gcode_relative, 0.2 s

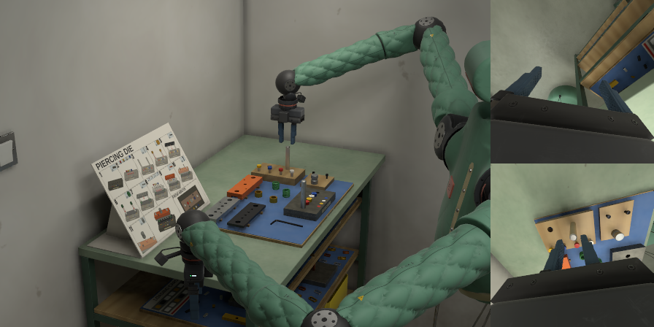R 543 -731 150, 0 0 -100, -91 41 0, 32. L 814 91 -3, 0 0 -100, 0 -100 0, 110. Base. Camera 681 1643 960, 0 -94 -35, -100 0 0

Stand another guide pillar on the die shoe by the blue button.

T1 G91 G1 X-1.3 Y-0.2 Z-10.4
